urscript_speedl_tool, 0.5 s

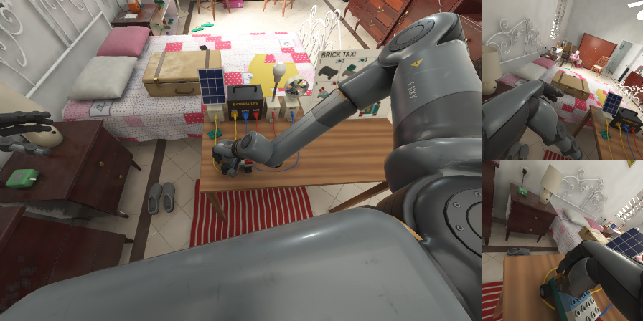R -72 560 319, -11 99 0, -76 -9 65, 5, tips 17 36 123, 25 59 124, 6 56 124, -14 43 56. L -473 308 253, 70 59 41, 51 -1 -86, 96, tips 17 13 122, 29 -106 123, 6 -107 125, -18 -107 121. Camera 633, 0 86 50, 100 0 0

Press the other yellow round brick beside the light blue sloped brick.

speedl(in_tool([0.000, -0.001, 0.002, 0.00, 0.01, 0.00]), a=5) # right
rq_move(255) # right
set_thumb([0.000, 0.000, 0.000]) # right
set_index([0.000, 0.000, 0.000]) # right
set_middle([0.000, 0.000, 0.000]) # right
set_ring([0.000, 0.000, 0.000]) # right
speedl(in_tool([0.000, 0.000, 0.000, 0.00, 0.00, 0.00]), a=5) # left
rq_move(0) # left
set_thumb([0.000, 0.000, 0.000]) # left
set_index([0.000, 0.000, 0.000]) # left
set_middle([0.000, 0.007, 0.000]) # left
set_ring([0.000, 0.002, 0.000]) # left
